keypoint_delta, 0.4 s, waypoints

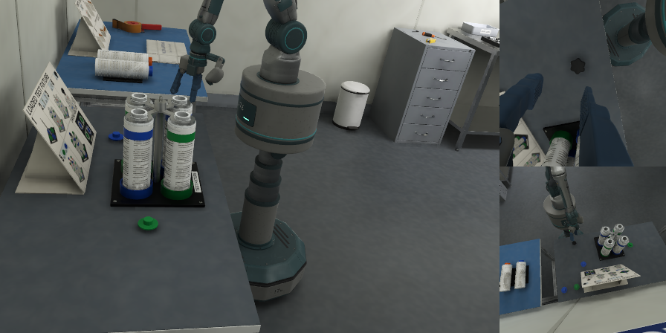R -124 650 1667, -7 100 -1, 92 6 -38, 64. Base. Camera 1584, 7 48 88, 99 -15 0

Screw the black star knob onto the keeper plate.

R496613527514506487524494519 B500500500
